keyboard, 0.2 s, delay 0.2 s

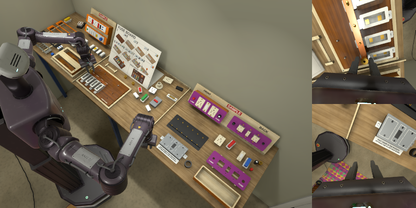R -48 1137 443, 0 100 0, 98 0 -19, 37. L -474 1209 1053, 0 100 0, -89 0 -46, 28. Base. Camera 1270, 0 85 53, 100 0 0

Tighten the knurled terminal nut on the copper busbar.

L> a1 f1
